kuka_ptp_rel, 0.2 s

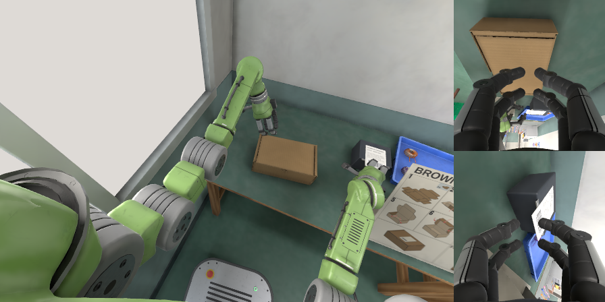R joints 17 -22 49 77 -3 -54 34, 600 -416 864, 73 -46 -50, 43 -27 86, 26, tips 18 -21 146, 18 21 147, -18 21 147, -18 -21 147. L joints -11 39 32 42 76 -135 -111, 643 -14 945, 0 -42 -91, 100 -1 0, 13, tips 18 14 147, 18 -14 147, -18 -14 147, -18 14 146. Torso joints 657. Base. Camera 105 19 1494, 57 16 -81, 26 -96 0

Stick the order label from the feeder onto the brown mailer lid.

R: PTP_REL {A1 0.19, A2 2.03, A3 -0.74, A4 -1.93, A5 -0.20, A6 0.76, A7 -0.21}
R: GRIP(25.7)
R: SET_thumb({thumb_x 0.0, thumb_y 1.1, thumb_z 0.0})
R: SET_index({index_x 0.0, index_y -1.6, index_z 0.0})
R: SET_middle({middle_x 0.0, middle_y -1.6, middle_z 0.0})
R: SET_ring({ring_x 0.0, ring_y 1.6, ring_z 0.0})
L: PTP_REL {A1 0.00, A2 0.08, A3 -0.09, A4 -0.04, A5 -0.05, A6 0.06, A7 -0.06}
L: GRIP(12.9)
